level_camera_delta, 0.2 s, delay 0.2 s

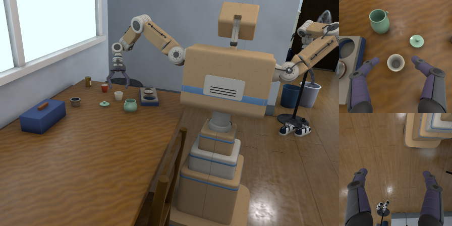R 798 506 1627, -3 100 -9, -95 0 32, 126, tips 0 -74 146, 0 74 147. L -257 616 1626, 13 76 -63, -98 0 -20, 74, tips 0 45 146, 0 -45 147. Base. Camera 698, 3 43 90, 100 -7 0

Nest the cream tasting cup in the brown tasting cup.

R500500500i500500500 L500533501500500500488t500493500i500507500 B500500500
